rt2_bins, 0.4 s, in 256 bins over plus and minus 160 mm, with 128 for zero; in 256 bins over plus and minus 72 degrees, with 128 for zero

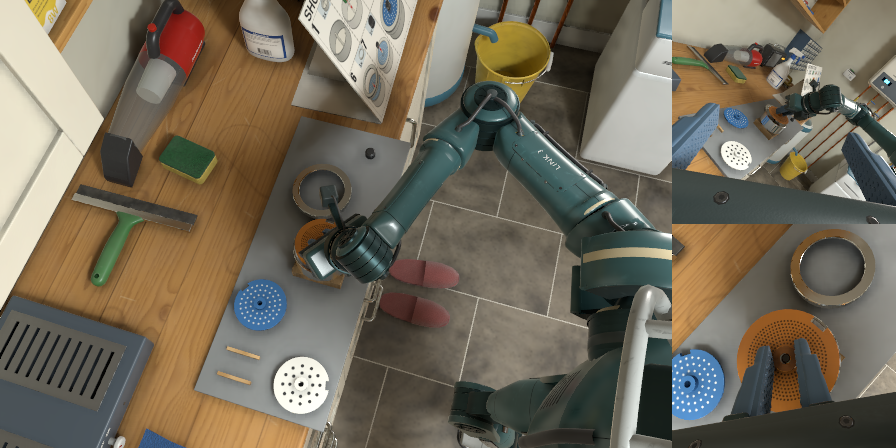R 488 -274 107, 41 -38 -83, -68 -73 0, 20. L 430 201 297, 35 -94 -7, -84 -34 42, 110. Base. Camera 354 106 1064, 11 -39 -91, -98 -19 -4

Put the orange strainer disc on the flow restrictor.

0 128 128 122 128 128 128 255 128 128 128 128 128 128 0 128 128 128
